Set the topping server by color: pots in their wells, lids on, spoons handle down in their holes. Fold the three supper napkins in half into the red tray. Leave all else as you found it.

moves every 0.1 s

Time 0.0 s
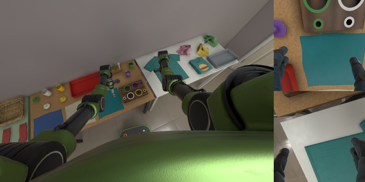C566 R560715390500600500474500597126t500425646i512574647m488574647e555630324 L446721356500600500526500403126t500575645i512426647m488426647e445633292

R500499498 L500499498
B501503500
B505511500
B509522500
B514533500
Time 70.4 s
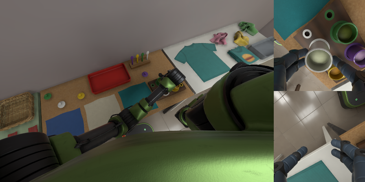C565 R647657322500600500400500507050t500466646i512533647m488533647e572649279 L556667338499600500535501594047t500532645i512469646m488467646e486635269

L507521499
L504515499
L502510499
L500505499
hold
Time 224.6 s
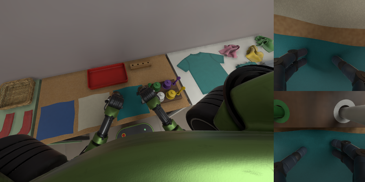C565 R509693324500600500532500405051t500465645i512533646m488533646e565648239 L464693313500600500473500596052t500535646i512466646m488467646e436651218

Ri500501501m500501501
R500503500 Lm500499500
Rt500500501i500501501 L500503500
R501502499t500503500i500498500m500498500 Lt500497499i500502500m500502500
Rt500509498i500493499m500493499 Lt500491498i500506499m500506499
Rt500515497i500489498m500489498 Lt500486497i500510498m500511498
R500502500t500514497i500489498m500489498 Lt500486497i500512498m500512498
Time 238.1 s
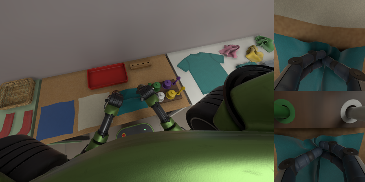C565 R509693326501600497532496405000t500497639i512507644m488509644e562650242 L464693315501600498474502596000t500514641i512504643m488500642e437651220

R500504499
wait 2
R500502499 L500502500
R500500499 L500500500
R500497499500500500500 L500497500500500500500
R500493499 L500493499
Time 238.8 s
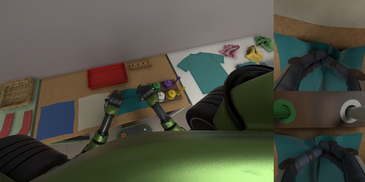C565 R509693326501600497532496405000t500497639i512507644m488509644e562649241 L464692315501600497474503596000t500514641i512505643m488501642e437651220

R500490499501500500500i500480491m500485493 L500490499i500516490
R500488499t500516491 L500489499501500500500t500480490i500517490m500514492
R500488499m500484492 L500488499
R500488499501500501500t500517491i500480490 L500488499
R500488499502500501500 L500488499501500500500
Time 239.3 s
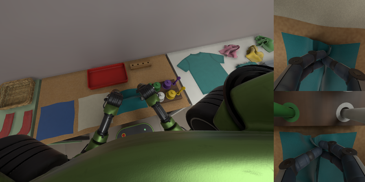C565 R509688326501600498532498405000t500497640i512507645m488509644e563650242 L464688314501600498474502596000t500514641i512505643m488502642e437651220

R501489499 L500489499
R501491499t500517490i500479489 L500491499501500501500
R500493500m500483492 L500493499
hold
hold
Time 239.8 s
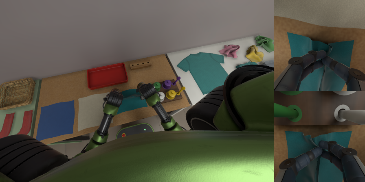C565 R509685326500600499531499405000t500497640i512507645m488509644e563650241 L464685314500600499474501597000t500514641i512505643m488502642e437651221

hold
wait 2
R500498499 L500497499
R500495499 L500495499
R500489499501501500500 L500489499
R501484499 L500485499
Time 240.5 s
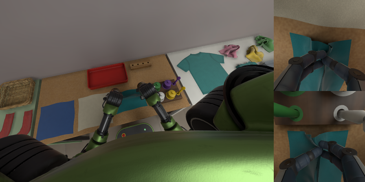C565 R509683326500600499531499405000t500497640i512507645m488509644e562650242 L464682314500600499474501597000t500514641i512505643m488502642e437652221

R501479500 L500479499
R500476500500501500500 L500476499
R500474500 L500474499
R500473500500501500500 L500474498
R500473501 L500474499501500500500
